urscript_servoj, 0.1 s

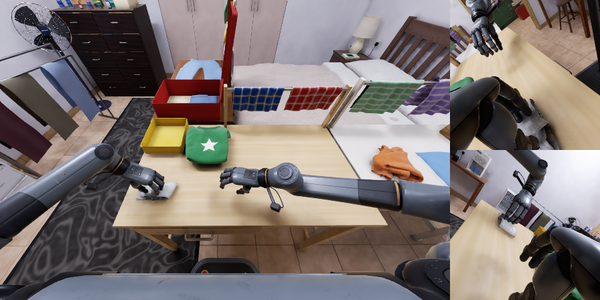R joints 41 71 -81 118 -49 8 103, 396 -25 851, 10 35 -93, 29 88 37, 49, tips 16 14 123, 27 80 125, 6 80 125, -16 80 121. L joints -1 69 -13 114 102 -74 -70, 401 296 821, -6 -2 -100, 2 100 -3, 31, tips 17 -23 124, 26 -71 125, 6 -71 125, -15 -71 121. Torso joints 649. Base. Head 0 50. Camera 127 -1 1400, 64 0 -77, 0 -100 0
servoj([0.7119, 1.2439, -1.4148, 2.0520, -0.8586, 0.1418, 1.8001]) # right
rq_move(124) # right
set_thumb([0.016, 0.014, 0.123]) # right
set_index([0.027, 0.080, 0.125]) # right
set_middle([0.006, 0.080, 0.125]) # right
set_ring([-0.016, 0.080, 0.121]) # right
servoj([-0.0181, 1.2054, -0.2323, 1.9944, 1.7828, -1.2837, -1.2165]) # left
rq_move(172) # left
set_thumb([0.017, -0.023, 0.124]) # left
set_index([0.026, -0.071, 0.125]) # left
set_middle([0.006, -0.071, 0.125]) # left
set_ring([-0.015, -0.071, 0.121]) # left
set_torso([0.649])
set_base([0.000, 0.000, 0.0000])
set_head([-0.0006, 0.8724])

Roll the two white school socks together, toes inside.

servoj([0.7104, 1.2443, -1.4135, 2.0524, -0.8584, 0.1422, 1.7991]) # right
rq_move(123) # right
set_thumb([0.016, 0.015, 0.123]) # right
set_index([0.026, 0.080, 0.125]) # right
set_ring([-0.015, 0.079, 0.121]) # right
servoj([-0.0223, 1.2139, -0.2180, 2.0060, 1.7924, -1.2869, -1.2091]) # left
rq_move(170) # left
